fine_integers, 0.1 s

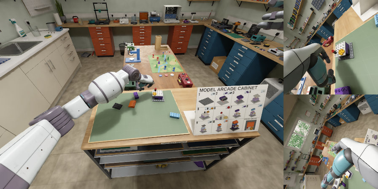R 519 -417 617, 72 69 -12, 61 -70 -38, 119, tips 21 -14 152, 30 130 154, 6 130 155. L 824 -86 88, 30 4 -95, -40 91 -8, 14, tips 24 -34 133, 26 -83 135, 8 -54 93. Camera 141 -6 670, 72 -5 -69, -7 -100 0
51916,-41697,61722,-18898,-3575,-14309,11900,2128,-1356,15191,2995,12956,15361,574,13024,15452,82419,-8588,8842,-6021,27715,-291,1435,2385,-3371,13337,2561,-8272,13514,807,-5420,9256

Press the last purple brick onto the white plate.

51923,-41719,61710,-18912,-3565,-14308,11900,2125,-1353,15192,2996,12954,15362,572,13023,15453,82539,-4214,7320,-4381,26820,28,2665,2385,-2471,13537,2407,-8997,13511,800,-5422,9270
